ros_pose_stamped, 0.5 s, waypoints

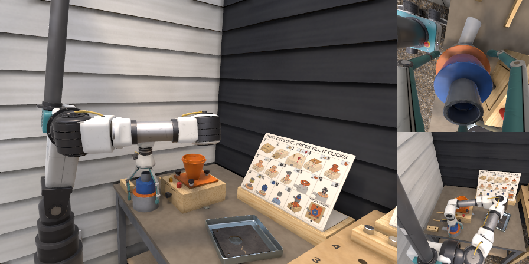R 358 -2 48, 0 0 -100, 97 -24 0, 135, tips 0 -72 200, 65 38 200, -65 37 200. Base. Camera -25 -962 579, 55 81 -22, 83 -56 4
pose: {position: {x: 0.3581, y: -0.0017, z: 0.0476}, orientation: {x: 0.788, y: 0.615, z: 0.000, w: 0.001}}
gripper: {position: 0.1346}
thumb: {thumb_x: 0.0000, thumb_y: -0.0717, thumb_z: 0.1996}
index: {index_x: 0.0648, index_y: 0.0377, index_z: 0.1999}
middle: {middle_x: -0.0645, middle_y: 0.0369, middle_z: 0.1999}
base: {forward: 0.0000, left: 0.0000, turn_left: 0.000}

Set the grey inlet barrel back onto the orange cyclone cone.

pose: {position: {x: 0.3582, y: -0.0017, z: 0.0486}, orientation: {x: 0.788, y: 0.615, z: 0.000, w: 0.001}}
gripper: {position: 0.0988}
thumb: {thumb_x: 0.0000, thumb_y: -0.0376, thumb_z: 0.1975}
index: {index_x: 0.0277, index_y: 0.0155, index_z: 0.1977}
middle: {middle_x: -0.0269, middle_y: 0.0150, middle_z: 0.1977}
base: {forward: -0.0001, left: -0.0001, turn_left: 0.000}
